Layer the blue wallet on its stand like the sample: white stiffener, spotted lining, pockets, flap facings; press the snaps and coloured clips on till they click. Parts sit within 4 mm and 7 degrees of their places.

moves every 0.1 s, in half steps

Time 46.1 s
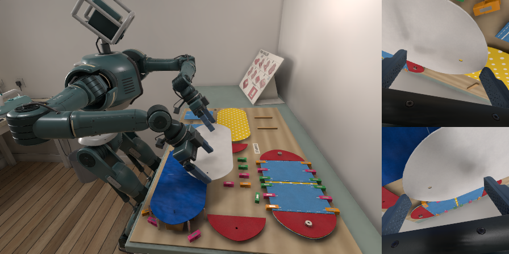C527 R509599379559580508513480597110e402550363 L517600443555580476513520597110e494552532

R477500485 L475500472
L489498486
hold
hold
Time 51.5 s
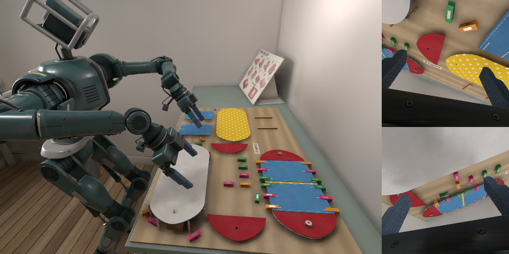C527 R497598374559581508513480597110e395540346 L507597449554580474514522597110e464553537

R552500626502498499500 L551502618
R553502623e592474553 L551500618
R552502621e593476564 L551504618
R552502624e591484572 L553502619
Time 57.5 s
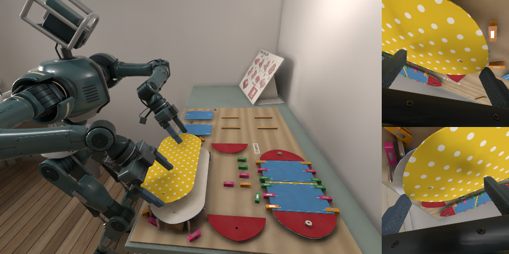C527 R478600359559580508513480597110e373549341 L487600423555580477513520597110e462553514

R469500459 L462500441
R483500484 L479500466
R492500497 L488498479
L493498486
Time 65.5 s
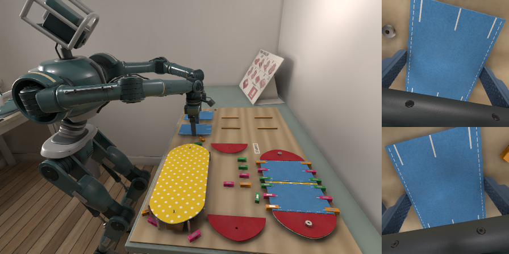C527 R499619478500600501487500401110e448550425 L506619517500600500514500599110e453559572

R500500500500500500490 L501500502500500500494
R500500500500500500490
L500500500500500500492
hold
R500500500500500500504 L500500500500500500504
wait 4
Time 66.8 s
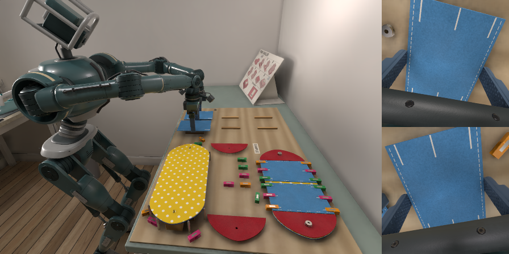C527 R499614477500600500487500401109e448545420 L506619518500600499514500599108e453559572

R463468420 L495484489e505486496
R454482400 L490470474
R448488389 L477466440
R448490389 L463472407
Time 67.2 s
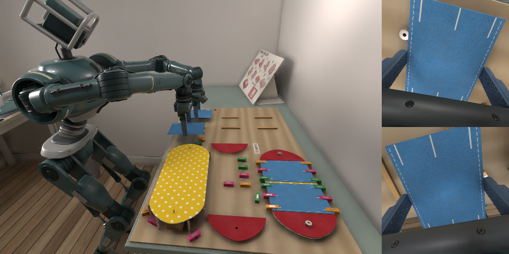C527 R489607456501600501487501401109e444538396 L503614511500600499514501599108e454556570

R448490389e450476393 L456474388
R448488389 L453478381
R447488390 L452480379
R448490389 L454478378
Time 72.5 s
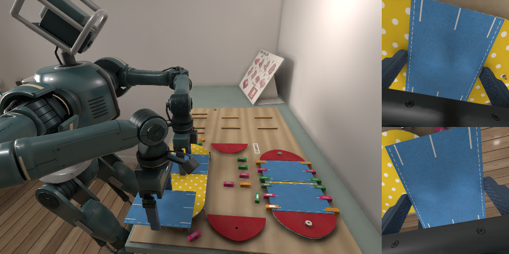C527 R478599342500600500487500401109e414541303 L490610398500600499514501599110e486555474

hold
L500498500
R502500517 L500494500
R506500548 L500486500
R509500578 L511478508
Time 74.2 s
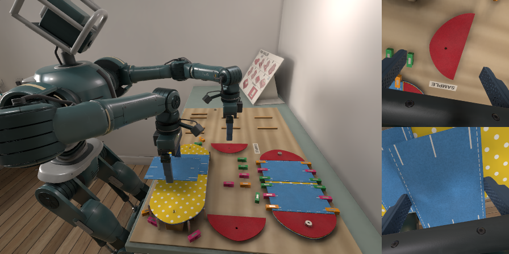C527 R483599379500600500487500401109e440533318 L533599430499600499514501599110e488550490

L501500502
hold
hold
hold
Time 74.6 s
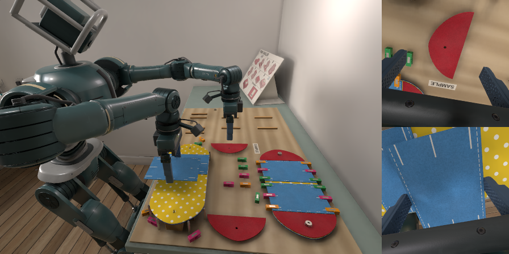C527 R483599378500600500487500401109e440533318 L533599430500600499514501599110e488549490

R511512481502500499500
R520526464
R519532462503500501500
R515530471502500499500
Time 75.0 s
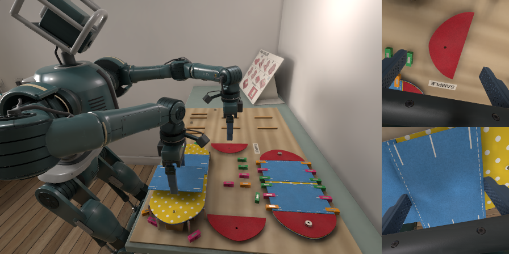C527 R486605372500600502487501401109e438536315 L533599430500600499514501599110e488550490

R509528482 L500500500
R504524494
R500518500
R500512500
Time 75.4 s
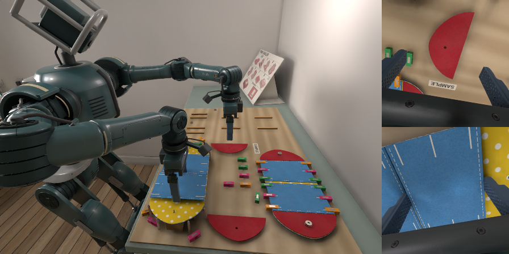C527 R487609371500600502487502401109e438539314 L533599430500600499514501599110e488550490

R500506500
hold
hold
R500500500500500500510 L500500500500500500478
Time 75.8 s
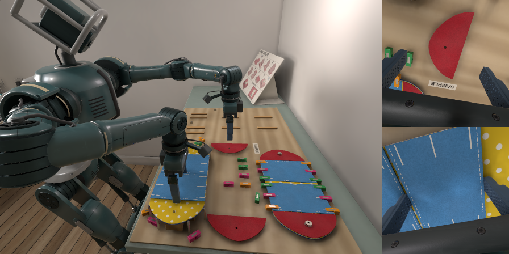C527 R487610370500600502487502401109e438539314 L533599430500600499514501599110e488550490

hold
hold
hold
hold
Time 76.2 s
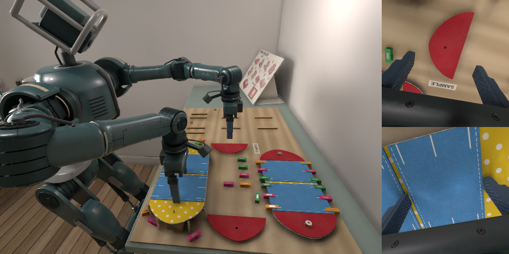C527 R487610370500600502487502401110e438539314 L533599430500600499514501599088e488550490

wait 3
R500496500
R500488500
R504480498500508500500
R508472494501524502500
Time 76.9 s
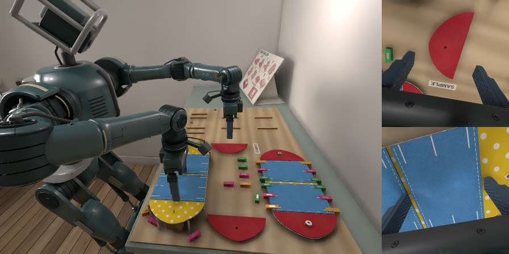C527 R487608370500600502487502401110e438538314 L533599430500600499514501599088e488550490

R519474484501546502500e496484502
R530484474500572500500e499486503
R534492470501588502500e501494502
R536496469499592503500e507496505
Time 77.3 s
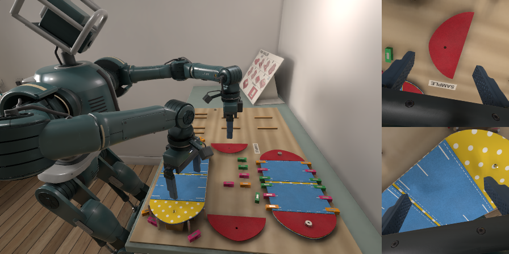C527 R493603366500600502440502420110e437536315 L533599430500600499514501599088e488549490

R538496468499594503500e508496507
R538494468500594500500e508494507
R537494466500594500500e508494507
R538496468498594501500
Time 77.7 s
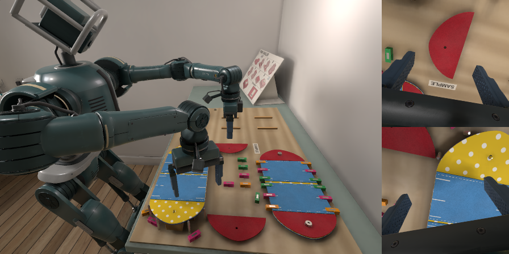C527 R501602358500600502402500479110e439535316 L533599430500600499514501599088e488549490

R536496469498594501500
R535496467500594500500
R537496466500594500500
R538496468501594502500e517492516
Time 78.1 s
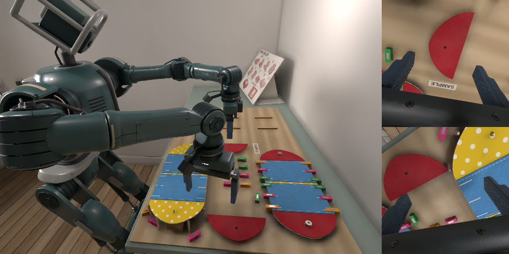C527 R509601352500600501412499548110e442535319 L533599430500600500514500599088e488550490

R538494468500594500500
R538492468498594501500
R536496469498594501500
R536496469500594500500
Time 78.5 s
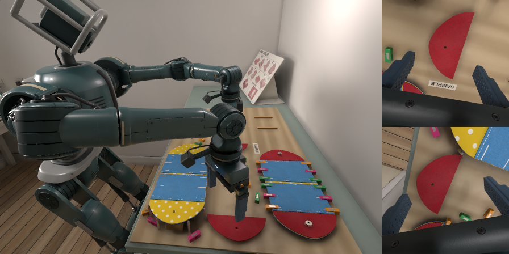C527 R516600345499600501457499590110e447534323 L533599430500600500514501599088e488550490

R532496473499580498500
R523496480499558498500
R514498489500534500500
R506500495498516501500
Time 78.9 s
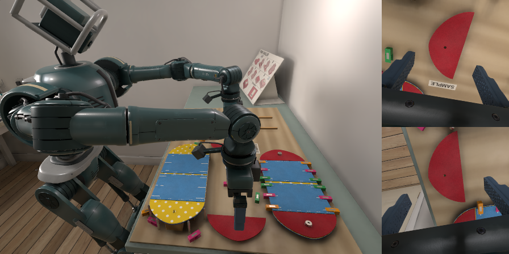C527 R523599340500600501511499599110e450535325 L533599430500600499514501599088e488550490

R501500497498506501500
hold
hold
hold
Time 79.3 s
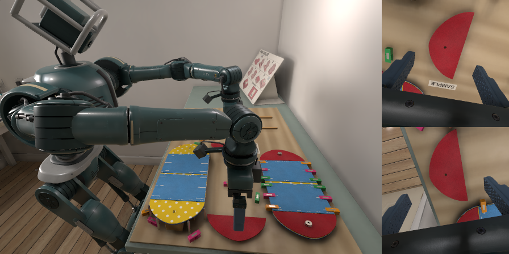C527 R523599340500600500514500599110e450534326 L533599430500600499514501599088e488550490

R501538502500500500478e506508504 L500538500
R501576502 L501576502
R503586501 L501586502
R502572499 L500572500
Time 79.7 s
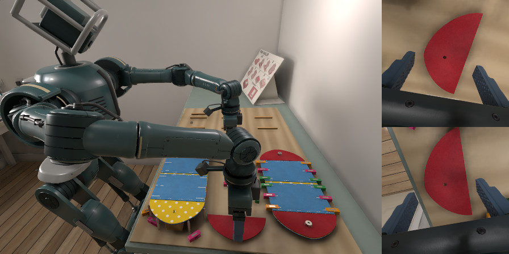C527 R523614340499600500514500599088e452539326 L533614430499600500514500599088e488556491

R500548500 L500548500499500498500
R500526500 L500526500
R500510500 L500510500
hold
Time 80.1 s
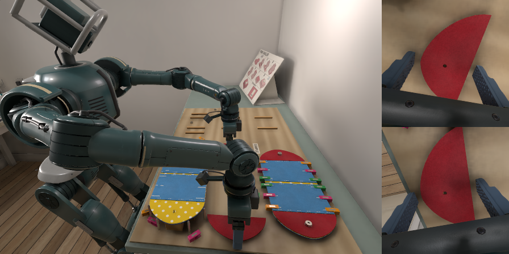C527 R523619340500600500514500599088e453543327 L533619430500600499514501599088e487559490

hold
hold
R500498500500500500478 L500500500500500500478
hold
hold
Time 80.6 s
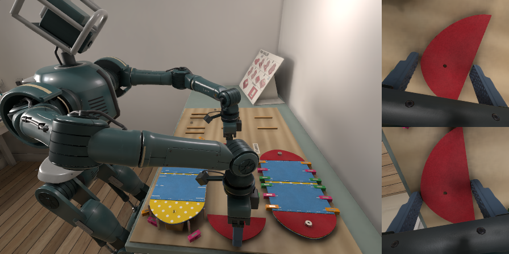C527 R523619340500600500514500599072e453543327 L533619430500600499514501599074e487559490

hold
hold
hold
R500500500500500500493 L500500500500500500493
hold
R500500500500500500504 L500500500500500500504
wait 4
R500482500 L500480500
R500458500 L499460498500504500500
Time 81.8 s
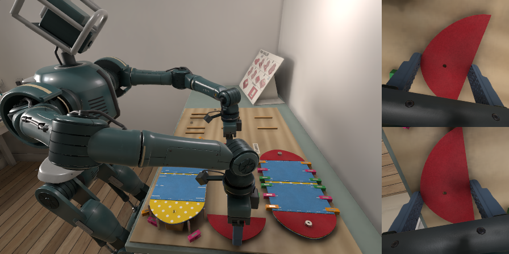C527 R523618340499600500514500599071e452542326 L533618430500600499514501599071e487559491

R500432500 L488450495500522500500
R495420504 L477454489500544500500
R477432516 L465470484500568500500
R454452529 L457484481500584500500
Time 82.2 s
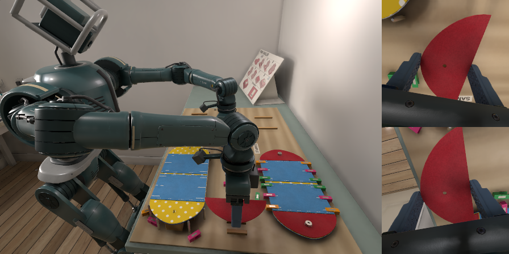C527 R522604341500600500514500599071e449535325 L530609428501600499537501593071e488554492

R428476544e451464468 L452490479501590502500
R408492558 L452490479501592502500
R399500562 L454490478500592500500
R405500560 L454490478498592501500
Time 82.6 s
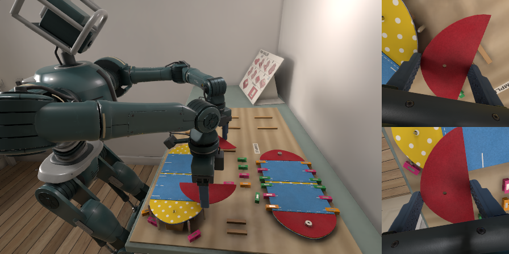C527 R502600353500600499514500599071e438529317 L518606423500600499591500541071e488553493

R427500547 L454490478498592501500
R452500530 L454490478500592500500
R475502517 L454490478500590500500
R490502507 L452490479500590500500
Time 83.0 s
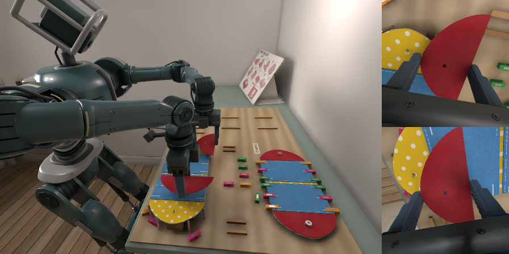C527 R491600360500600500514500599071e433528315 L508604419500600499596499473071e488552492

L452490479500592500500
R500500500 L454490478501592502500
L454490478501592502500
L454490478500592500500
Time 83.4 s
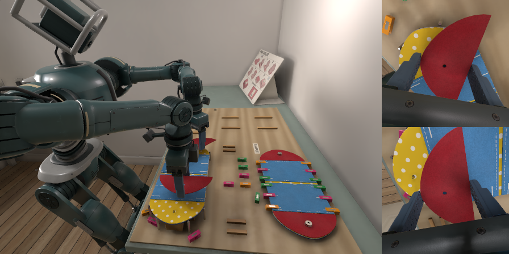C527 R490600360500600500514500599071e433528315 L498602414500600499557500418071e488551489

L454490478500592500500
L455490480500586500500
L466492485500568500500
L480494490500544500500
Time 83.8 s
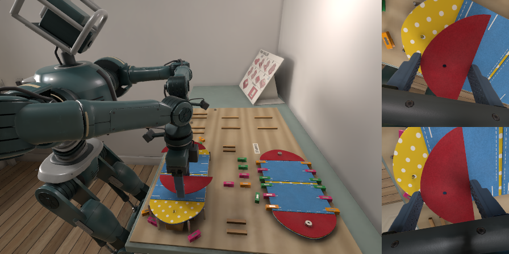C527 R490600360500600500514500599071e433528315 L488600410500600499498499400071e487550486

L488498495500524500500
L495500498500510500500
hold
L500500500
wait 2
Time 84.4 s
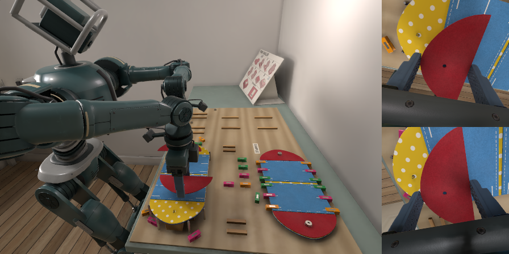C527 R490600360500600500514500599071e433528315 L487599409500600499487499401071e487550485

R488508479504500500500 L513510522496502502500
R474518457506500499500 L526520543494502501500
R469524446506500499500e441542457 L531524554492500502500
R472524447506500499500 L529526550492500502500
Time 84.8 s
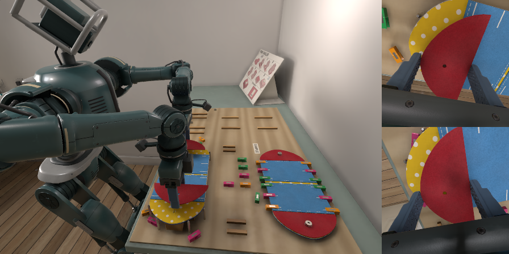C527 R486603353500600503514497599071e425533309 L491603417499600495486495401071e488553495

R481522465 L521524534496500500500
R493518486 L510520515
R498518496 L502518504
R499518498 L500518500
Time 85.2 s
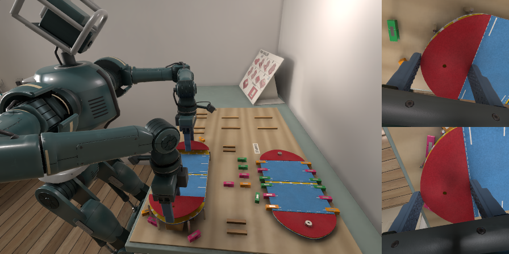C527 R484607348500600505513495599071e421537306 L494607421499600493486493401071e487556500

R500514500 L500514500
R500510500 L500510500
R500506500 L500506500
hold
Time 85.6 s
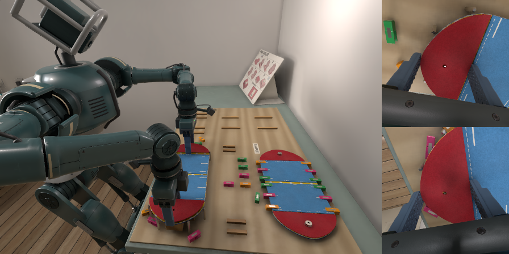C527 R484609348500600505514495599071e421538306 L494610421499600493486493401071e487557500

hold
R500500500502500499510 L500500500498500501510
L502500499
R501500502500500500500
